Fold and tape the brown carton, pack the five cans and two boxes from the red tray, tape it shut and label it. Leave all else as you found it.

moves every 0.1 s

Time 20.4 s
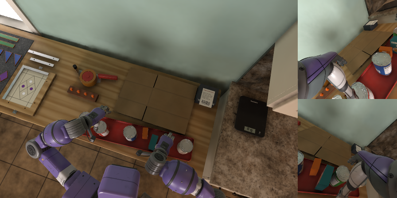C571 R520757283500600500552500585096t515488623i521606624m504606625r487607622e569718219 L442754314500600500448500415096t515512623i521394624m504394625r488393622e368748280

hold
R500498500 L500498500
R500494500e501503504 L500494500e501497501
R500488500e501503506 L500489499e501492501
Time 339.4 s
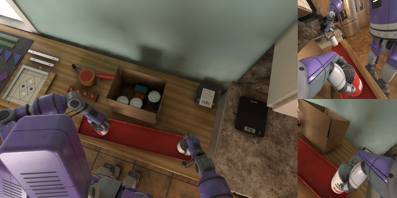C571 R553767283485599501505500600064t516512625i522591626m504592625r487587622e566685193 L435767310493597479405500530063t516490625i522414626m504410625r486414622e349711302

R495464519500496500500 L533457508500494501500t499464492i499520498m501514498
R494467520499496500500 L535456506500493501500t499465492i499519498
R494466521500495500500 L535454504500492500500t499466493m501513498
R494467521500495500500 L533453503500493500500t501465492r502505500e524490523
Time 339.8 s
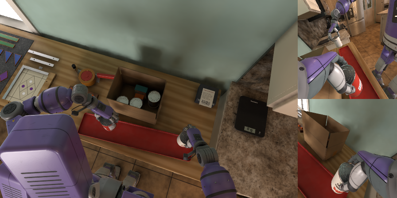C571 R550752291485599499498501600064t516512625i522591626m504592625r487587622e567684196 L449748312494597478402499520063t514490625i522414626m504410625r487414622e358710311

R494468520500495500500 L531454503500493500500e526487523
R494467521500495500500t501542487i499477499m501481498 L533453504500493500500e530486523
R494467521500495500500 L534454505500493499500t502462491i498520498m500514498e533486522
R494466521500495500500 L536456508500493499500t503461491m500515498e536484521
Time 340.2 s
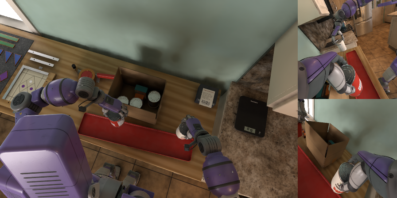C571 R548739300485599498491501600064t516512625i522591626m504592625r487587622e569683204 L463729314496597478401499511063t514490624i522414626m505410625r487414622e371704321

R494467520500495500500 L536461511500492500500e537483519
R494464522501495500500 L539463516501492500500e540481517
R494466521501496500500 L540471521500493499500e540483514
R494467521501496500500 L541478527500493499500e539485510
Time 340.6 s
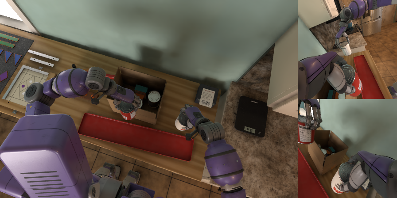C571 R545725309485599497484500599064t515512625i522591626m504592625r487587622e571679213 L480715321499597477400499500063t514490624i522414626m504410625r487414622e388697328

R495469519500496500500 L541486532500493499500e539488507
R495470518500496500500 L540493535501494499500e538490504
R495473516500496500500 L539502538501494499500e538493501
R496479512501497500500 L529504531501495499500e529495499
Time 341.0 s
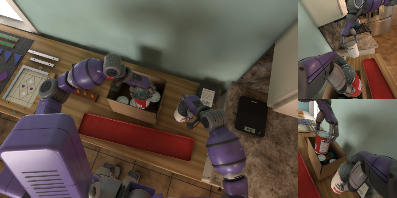C571 R543714316485599496478501598064t515512625i522591626m504592625r487587622e571675223 L497712335501597477400499491063t514490624i522414626m504410625r487414622e405693330

R498488506 L515502517e514498499
Le502500500
hold
hold
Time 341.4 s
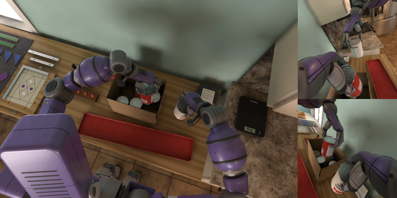C571 R543711318485599497477500597064t515512625i522591626m504592625r487587622e571675225 L501712339502597478401500488063t514490624i522414626m504410625r487414622e409692330

hold
hold
R500500500 L500500500
hold
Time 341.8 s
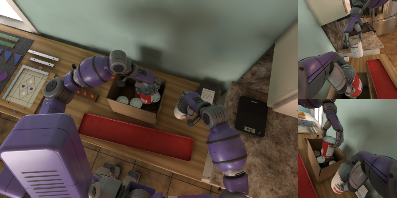C571 R543711318485599497477500597064t515512625i522591626m504592625r487587622e571675224 L501713339502597478401500488063t514490624i522414626m504410625r487414622e409692330

Lt504461491i498521498r501506499
hold
hold
L499514496502500500500
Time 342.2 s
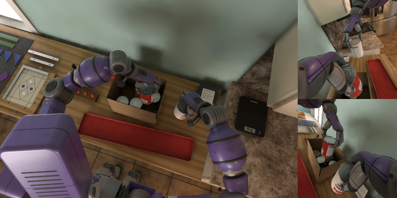C571 R543711318485599497477500597064t515512625i522591626m504592625r487587622e571675225 L501713339502597478401500488063t516491625i521414626m504410625r487415621e409692330

L498531493503500500500m500514498
L498544493503500500500t502460490r502506500
L500546495
L502548495
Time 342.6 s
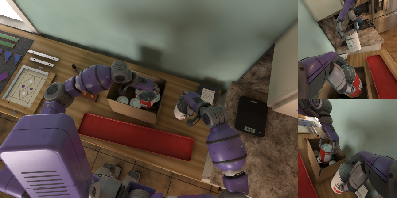C571 R543711318485599496477500597064t515512625i522591626m504592625r487587622e571675225 L500729337503598481401500488063t516490625i521414626m504410625r487415622e405702328

L502548494e497522493
L503542492e498519493
L502540490t501461491e499519493
L502537493e500518493
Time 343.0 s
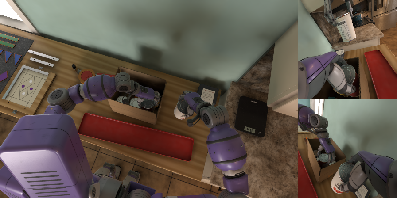C571 R543711318485599496477500597064t515512625i522591626m504592625r487587622e571675225 L502749334502598481401500488063t516490625i521414626m504410625r487415622e405711325

L501538497e501518493
L500539500e502517492
L499540500e502517491
L499534500500500500500e503514492
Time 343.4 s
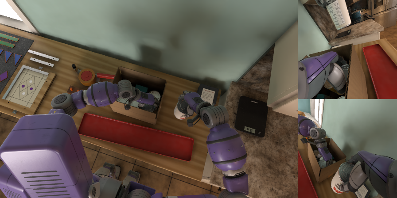C571 R543711318485599497477500597064t515512625i522591626m504592625r487587622e571675224 L502766333502598481401500488063t516490625i521414626m504410625r487415622e405718322

L499530499e503512493
L500522500
L500515500t500461491
L500509500
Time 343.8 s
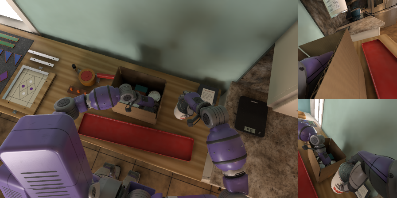C571 R543711318485599497477500597064t515512625i522591626m504592625r487587622e571674224 L502776333502598481401500488063t516490625i521414626m504410625r487415622e406723319

hold
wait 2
L499502500t499470495i499516499m501511499r502504499
Lt499490499i499505500m500504500r501501500
Lt500501500i500499500m500499500r500499500
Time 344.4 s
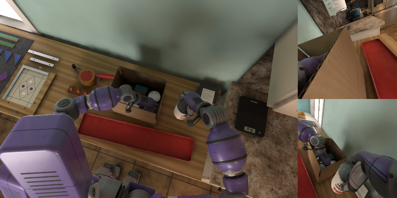C571 R543711318485599496477500597064t515512625i522591626m504592625r487587622e571674225 L502777333503598481401500488064t516491625i522414626m504410625r488414621e406723319

Lt500501500i500499500m500499500r500499500
Lt500501500i500498500m500498500r500498500
Lt500501500i500498500m500498500r500497500
Lt500505500i500494500m500494500r500494500
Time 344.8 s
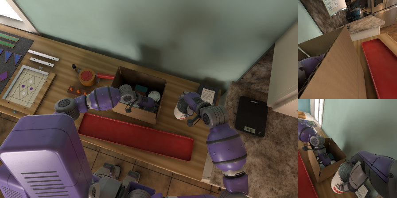C571 R543711318485599496477500597064t515512625i522591626m504592625r487587622e571675225 L502777333502598481401500488069t516493624i522411626m504408625r487412621e407723319

Lt499512499i499490500m500490500r500491500
Lt499509500i499492500m500493500r500494500
R500498500t502543487i498477499r501495499 Lt500504500i500498500m500498500
Li500502500m500502500
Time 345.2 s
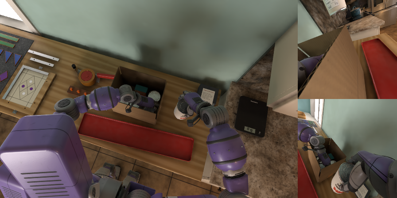C571 R543711318485599496477500597064t515512625i522591626m504592625r487587622e571675225 L502778333502598481401500488087t515503624i521402626m504400626r487404622e407723319

Lt500499500i500503500
Lt500499500
Lm500502500
Lm500503500
L500497500
L500482501
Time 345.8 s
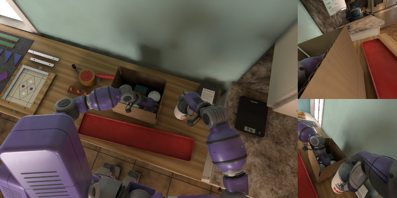C571 R543711318485599496477500597064t515512625i521591626m504592625r487587621e571675225 L502777333502598481401500488082t515502624i521405626m504404626r487404622e406723319

L500465502
L499452504
L498449506
L497447508
